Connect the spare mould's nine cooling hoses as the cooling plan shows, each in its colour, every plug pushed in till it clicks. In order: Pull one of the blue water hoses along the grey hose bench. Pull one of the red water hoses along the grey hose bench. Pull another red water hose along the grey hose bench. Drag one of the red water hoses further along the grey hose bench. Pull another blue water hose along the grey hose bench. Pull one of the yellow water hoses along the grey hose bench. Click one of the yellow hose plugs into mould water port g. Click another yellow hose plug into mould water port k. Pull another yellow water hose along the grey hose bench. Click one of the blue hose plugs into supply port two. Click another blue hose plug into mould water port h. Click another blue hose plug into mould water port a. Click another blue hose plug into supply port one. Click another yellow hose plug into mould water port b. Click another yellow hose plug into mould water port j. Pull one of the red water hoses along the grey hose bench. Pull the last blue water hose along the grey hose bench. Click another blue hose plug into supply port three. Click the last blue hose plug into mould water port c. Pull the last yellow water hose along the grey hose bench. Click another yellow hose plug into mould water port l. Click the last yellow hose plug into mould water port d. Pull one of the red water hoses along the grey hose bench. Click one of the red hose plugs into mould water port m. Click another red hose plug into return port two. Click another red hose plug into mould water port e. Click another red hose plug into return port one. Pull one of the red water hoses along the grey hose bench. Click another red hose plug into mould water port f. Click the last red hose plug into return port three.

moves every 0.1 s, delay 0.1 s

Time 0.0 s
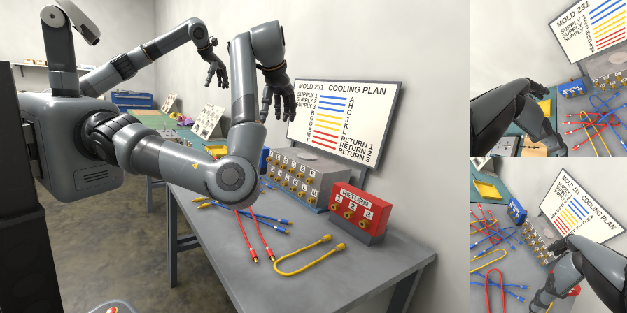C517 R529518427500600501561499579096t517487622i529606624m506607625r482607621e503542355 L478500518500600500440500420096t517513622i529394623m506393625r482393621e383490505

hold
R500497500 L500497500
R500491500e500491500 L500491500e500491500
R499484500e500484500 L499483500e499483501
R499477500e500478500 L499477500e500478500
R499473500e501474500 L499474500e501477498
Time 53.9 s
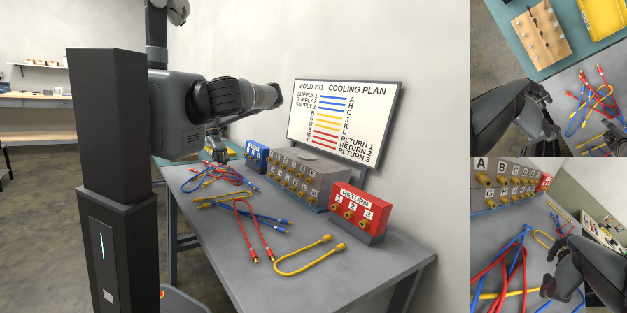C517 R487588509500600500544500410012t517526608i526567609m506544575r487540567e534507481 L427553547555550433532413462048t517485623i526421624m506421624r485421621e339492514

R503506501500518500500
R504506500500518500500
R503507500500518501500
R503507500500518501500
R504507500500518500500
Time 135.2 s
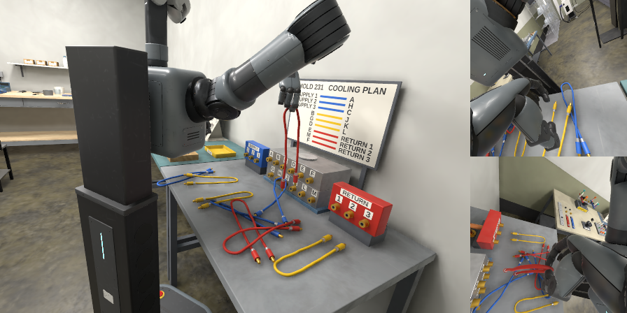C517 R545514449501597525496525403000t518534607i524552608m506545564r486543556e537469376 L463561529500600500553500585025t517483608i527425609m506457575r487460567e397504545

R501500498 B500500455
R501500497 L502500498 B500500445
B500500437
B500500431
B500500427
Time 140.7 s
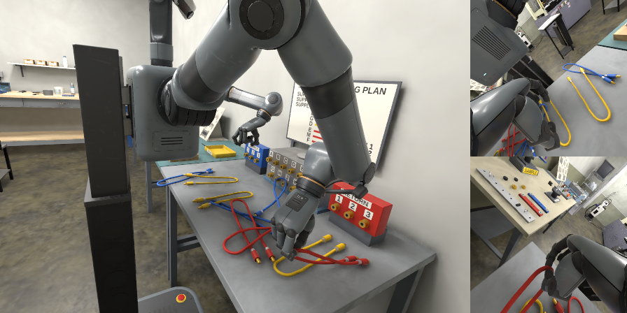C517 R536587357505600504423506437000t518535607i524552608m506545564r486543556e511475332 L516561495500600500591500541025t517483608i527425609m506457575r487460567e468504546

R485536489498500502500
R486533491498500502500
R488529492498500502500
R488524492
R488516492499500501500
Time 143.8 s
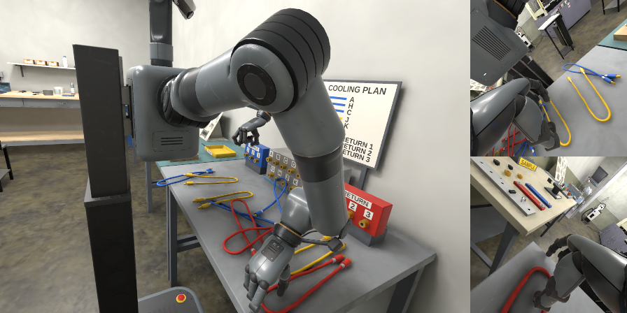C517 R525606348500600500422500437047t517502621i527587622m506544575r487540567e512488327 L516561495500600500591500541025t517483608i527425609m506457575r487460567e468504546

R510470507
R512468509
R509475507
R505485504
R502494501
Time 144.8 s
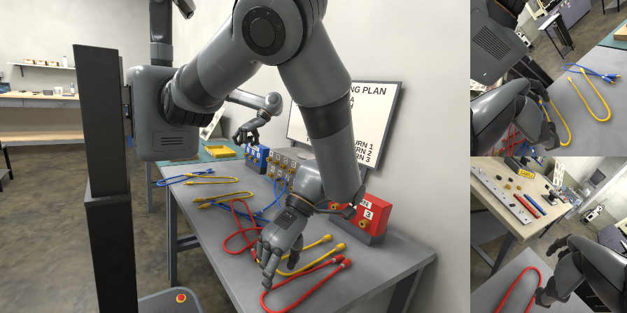C517 R530590352500600500422500437044t517505621i527588622m506544575r487540567e511474333 L516562494500600500592500540025t517483608i527425609m506457575r487460567e469505545

R500469507500497500500t500512488i499489488 L516517485502508492500t501497500i500502500m500500501
R500461513500494500500t500511492i499490493 L522522479502511489500t500496499i500504499m500499500
R500467520500489500500t500510497i499490498 L525525477502513487500t500491498i499508498m500500497r500500497
R500479526501484500500t500506499i499495499 L526527477503513487500t500501500i500501500m500499500r500500501
R501486528501482501500i499495500 L527528477503513487500t500497499i500504499m500500499r500500499
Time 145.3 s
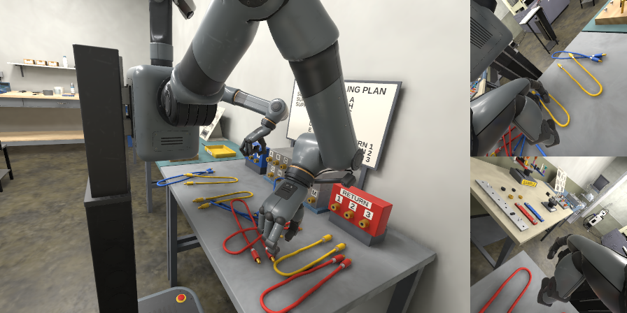C517 R529574359501600500431500427019t517522608i526570609m506544575r487540567e505461340 L528573485518598502596482522014t518475607i526432607m506456573r487460565e480508537

R503489528500482501500 L528530478502514487500t500505501i501496502m500500502r500500502
R502491528500483500500 L528534482501514489500
R501491527500484500500t500502500 L526537488500513491500
R501493521500488500500e510512496 L520530493500510494500
R501496513500492500500t500499500i500499500 L513521497500506496500
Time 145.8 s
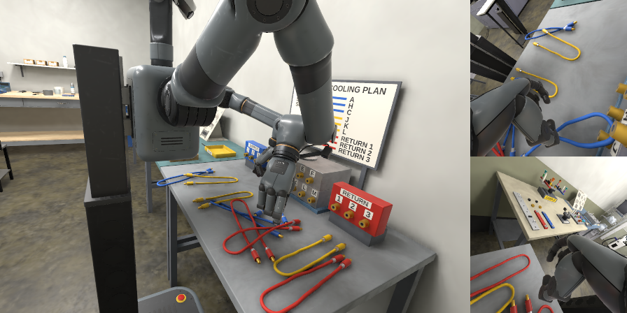C517 R530568374500600500458500409014t517524608i526567609m506544575r487540567e510467338 L543591476536593499593464497020t518479607i526429609m506456575r487460567e488514525

R500498506t501501499i500497499m500500499r500500499 L506510499
Rt500501500i500499500m500501500r500500501
Ri500498499m500500499r500501500
Ri500502501m500500501r500500501 L499500500
L500501500t500497500i500503500
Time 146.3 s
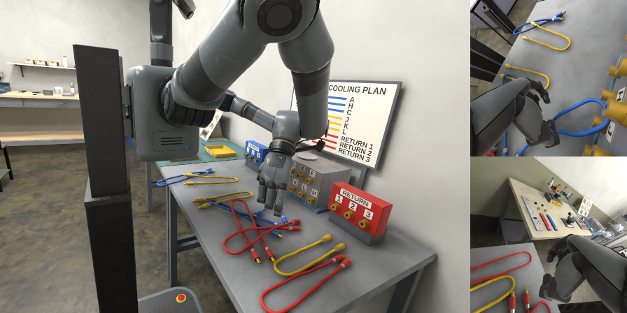C517 R530567376500600500463500407012t517526607i526565608m506544574r487540567e511468338 L546595476539592498592461494021t518479607i526429609m506456575r487460567e489516525

L502505500t500495500i500505500
L504510499
L505515498t500499500i500501500
L506517498t500498499i500504498m500500499r500500499
L506516498t500501500i500501500m500500501r500501500
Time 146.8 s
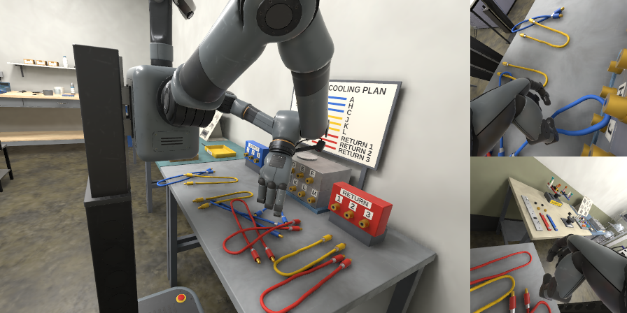C517 R530567376500600500462500407013t517526608i526567609m506544575r487540567e511468338 L548600475538592498592461494014t518475608i526433609m506456575r487460567e490519521

L505513499t500499500i500502500m500501500r500500499
L504510499i500498501m500500501r500500501
L504508500i500499500
L502505500
hold
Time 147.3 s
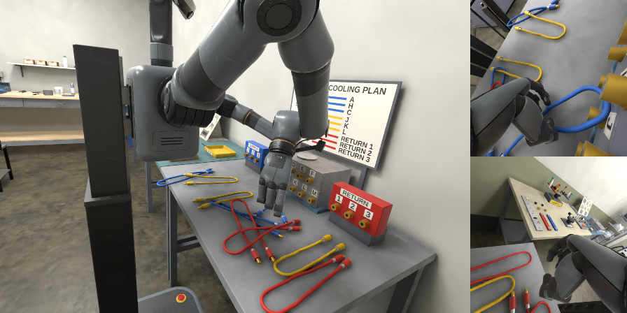C517 R530567376500600500462500407013t517526608i526567609m506544575r487540567e511468338 L550606475538592498592461494013t518474607i526434609m506456575r487460567e491522518

hold
hold
Lt500495500i500505500
hold
Li500505500
Li500505500
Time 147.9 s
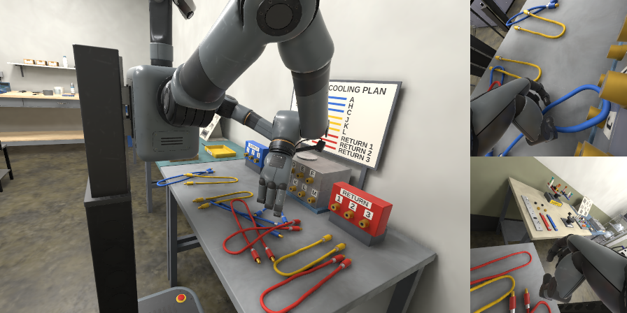C517 R530567376500600500462500407013t517526608i526567609m506544575r487540567e511468338 L550606475539592498592461494007t518470607i525438609m506456575r487460567e491522518

Li500505500
Lt500499500i500505500
Lt499498500i499505500
Lt499496500i499505500
Lt500496500i500505500
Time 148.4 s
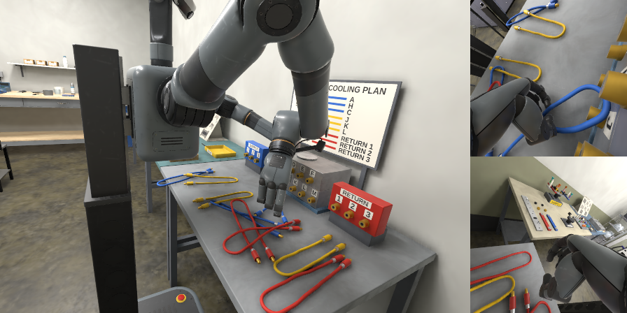C517 R530567376500600500462500407013t517526608i526567609m506544575r487540567e511468338 L550606475539592498592461494001t517468608i525445609m506456575r487460567e491522518

Lt500495500i499505499
Lt500499499i500501499
Lt501491496i499509495m500500498r500500498
Lt503483491i499515489m500500497r500500497
Lt503478488i498520485
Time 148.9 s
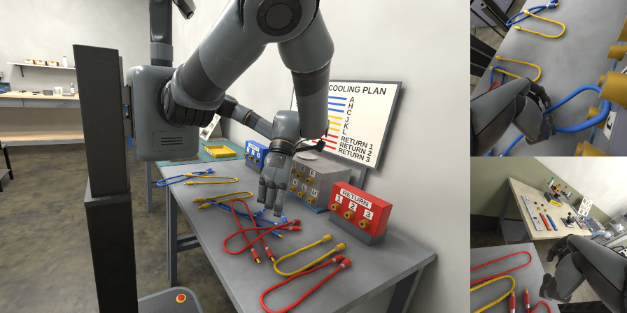C517 R530567376500600500462500407013t517526608i526567609m506544575r487540567e511468338 L550606475539592498592461494000t517466608i524447609m506456574r487460566e491522518

Lm500500497r500500497
Lm500500497r500500497
Lt503480490i498519487m500500497r500500497
Lm500500497r500500497
Lm500500497r500500497
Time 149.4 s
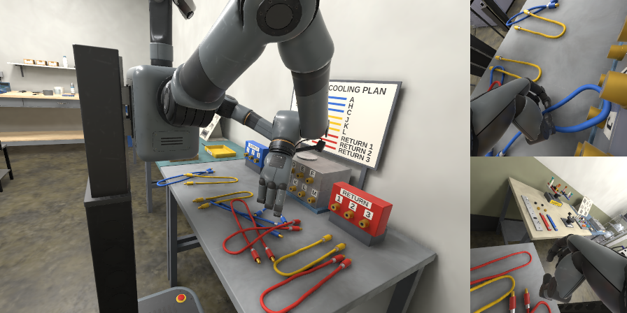C517 R530567376500600500462500407013t517526608i526567609m506544575r487540567e511468338 L550606475539592498592461494000t517465607i524447608m506456570r487460562e491522518

Lm500500497
L498500500500499501500m500500497r500499497
L494499501500497502500m500500497
L489499501500495504500
L485499502500492506500m500499498r500499499
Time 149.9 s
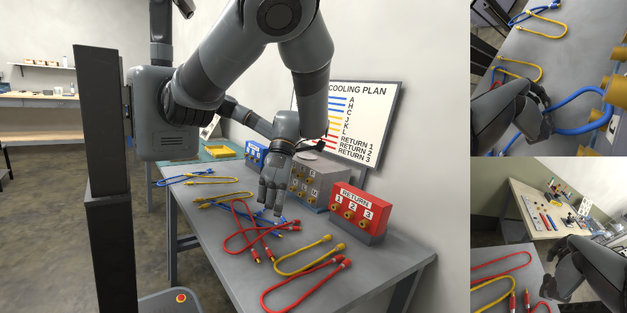C517 R530567376500600500462500407013t517526608i526567609m506544575r487540567e511468338 L549606475537593499593463497000t517465607i524447608m506456565r487459557e490522519

L482498501500491507500
L482499501500490508500r500498499
L483501501499489509500
L485503501499488510500
L487505501499488510500
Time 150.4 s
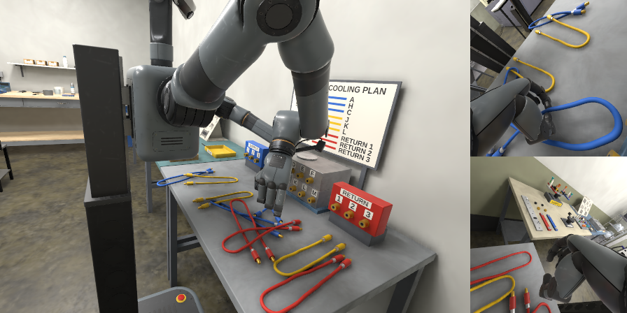C517 R530567376500600500462500407013t517526608i526567609m506544575r487540567e511468338 L539606476522597503596477516000t517465607i524447608m506455563r486457556e488525522

L489508501498489510500
L493509501498492510500
L497509500498496508500
L499507500499499504500
L501500500500500500500
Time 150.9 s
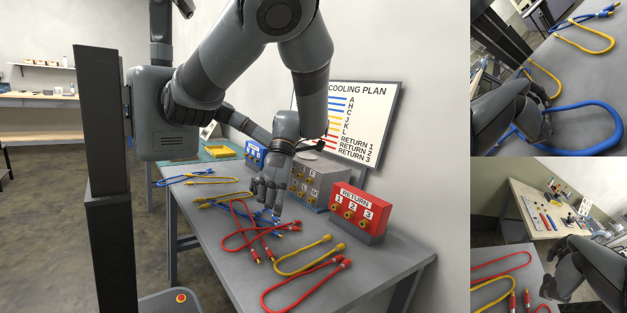C517 R529567376500600500462500407013t517526608i526567609m506544575r487540567e511468338 L534609476507600502595493530000t517465606i524447608m506455563r486457556e488530519

hold
hold
hold
hold
L500495502
L498490503
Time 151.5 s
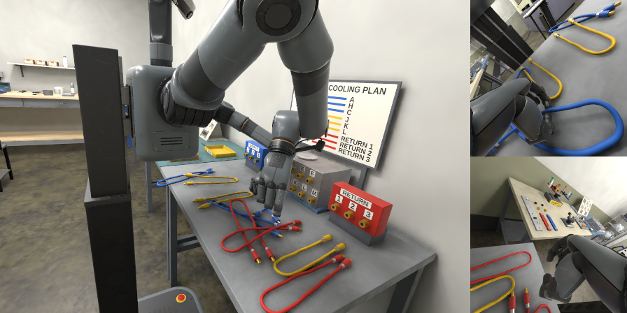C517 R530567376500600500462500407013t517526608i526567609m506544575r487540567e511468338 L534608476507600502595493531000t517465606i524447608m506455563r486457556e488529520

L493489506500502501500
L486492509500503502500
L482496510500504502500
L481499512499504502500
L480501513499504503500
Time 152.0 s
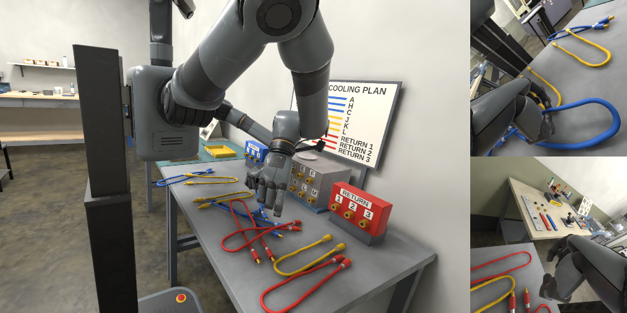C517 R530567376500600500462500407013t517526607i526567609m506544575r487540567e511468338 L527605480505600501597495525000t517465606i524447608m506455563r486457556e484527527

L480501512500504503500
L481501511500505503500
L482502510500505503500
L487504508500503502500
L493506505
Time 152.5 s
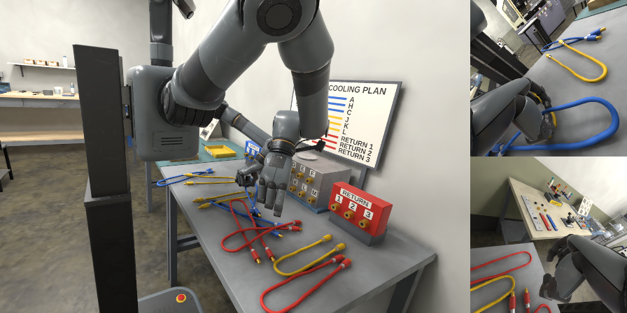C517 R530567376500600500462500407013t517526607i526567609m506544575r487540567e511468338 L517606486501600500598499518000t517465606i524447608m506455563r486457556e479526533

L497505501
hold
hold
hold
hold
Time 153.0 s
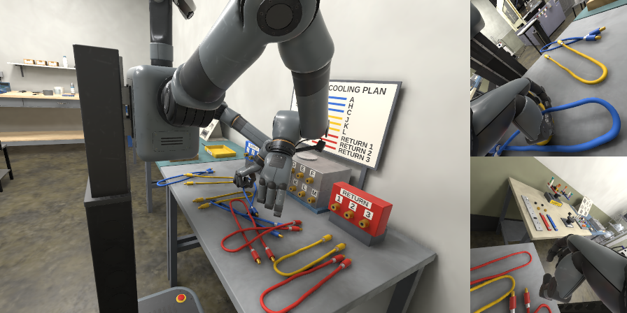C517 R530567376500600500462500407013t517526608i526567609m506544575r487540567e511468338 L516607486500600500598500518000t517465606i524447608m506455563r486457556e478527533

hold
hold
L500500500t502486494i499511492m500501502r500501502
Lt500499499i500498498m500500506r500501505
Lt500508501i501488500m500501510r500503508
Lt500510502i501486501m500500509r500501506
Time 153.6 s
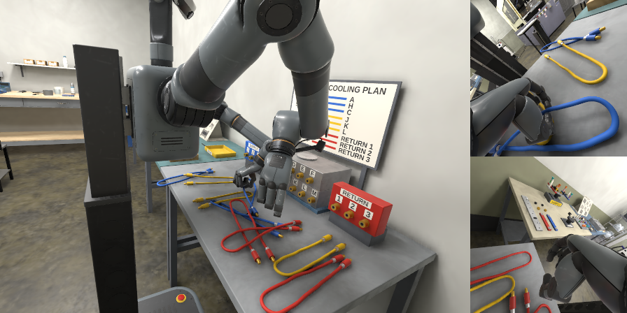C517 R530567376500600500462500407013t517526608i526567609m506544575r487540567e511468338 L516607486500600500598500518000t517466606i525443607m506456569r487458561e478527533

Lt500510502i501487502r500501505
Lt500504501i500495501m500500502r500500503
hold
Lt500499500i500502500
hold
L500499500i500501500
L500496500
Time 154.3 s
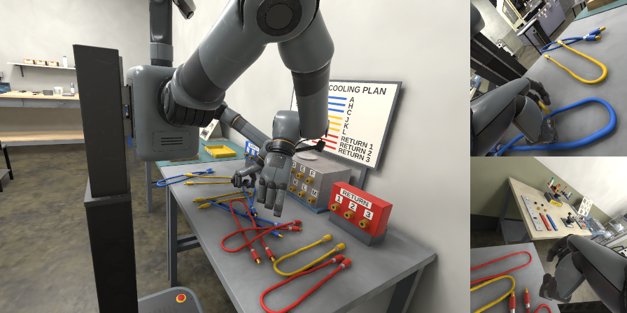C517 R530567376500600500462500407013t517526608i526567609m506544575r487540567e511468338 L516607486500600500598500518013t517474608i526434609m506456575r487459566e479527533

L500493501
L500489501
L500486501500498500500
L501482504500493500500
L503480507500490500500
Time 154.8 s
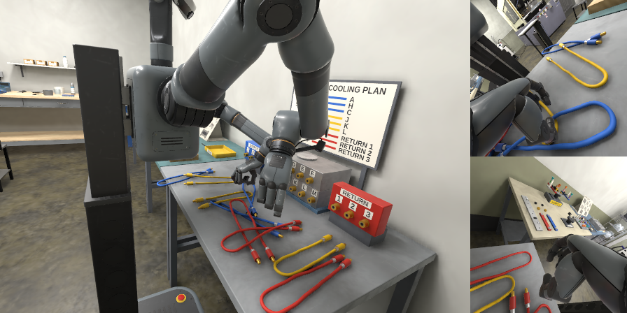C517 R530567376500600500462500407013t517526608i526567609m506544575r487540567e511468338 L516602486500600500598500520013t517474608i526434609m506456575r487459566e477523536

L504482510500498500500
L505487512500510501500
L505493510500516501500
L504499507500518500500
L503500506500518500500
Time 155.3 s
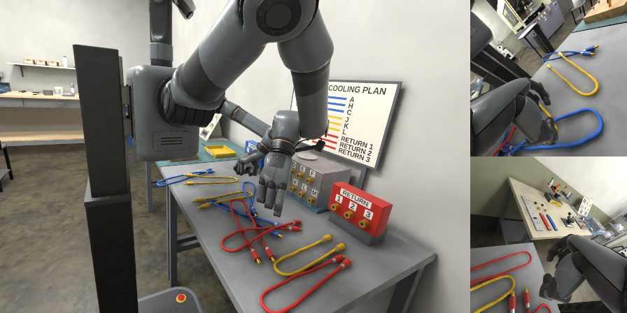C517 R530567376500600500462500407013t517526608i526567609m506544575r487540567e511468338 L518595492500600500600500510013t517474608i526434609m506456575r487459566e478519536

L503501506500518500500
L503501505500518500500
L502501505501518500500
L502502505501518500500
L503502505500518500500
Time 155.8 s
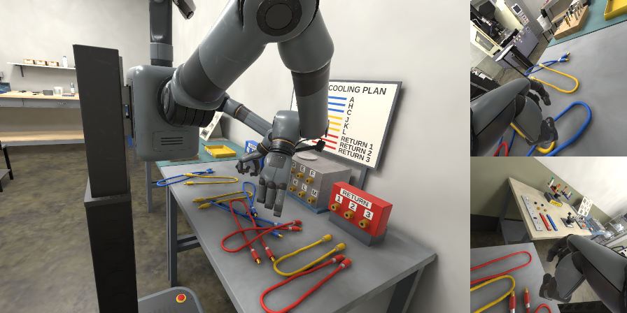C517 R530567376500600500462500407013t517526608i526567609m506544575r487540567e511468338 L520595495500600500597500475013t517474608i526434609m506456575r487459566e481516534

L503502505500518500500
L502501505500518500500
L503501505500518499500
L503501506500517499500
L502501505501517500500
